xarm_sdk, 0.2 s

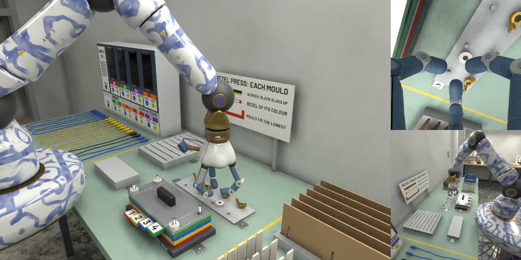R 494 -211 53, -1 1 -100, 100 9 -1, 26, tips 0 -21 132, 18 11 132, -18 10 132. Base. Camera 96 -732 473, 51 78 -35, 83 -55 -2
arm.set_servo_cartesian([493.9, -210.9, 53.0, -179.5, -0.7, 95.3])
arm.set_gripper_position(153)
arm.move_thumb(0.0, -20.6, 132.1)
arm.move_index(18.4, 10.6, 132.5)
arm.move_middle(-17.6, 10.3, 132.2)
base.move(0.0, 0.0, 0.0)

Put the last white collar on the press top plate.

arm.set_servo_cartesian([502.8, -207.3, 37.1, -180.1, -0.6, 95.3])
arm.move_thumb(0.0, -20.3, 132.2)
arm.move_index(18.1, 10.0, 132.4)
arm.move_middle(-17.4, 10.2, 132.1)
base.move(-0.1, 0.0, 0.0)
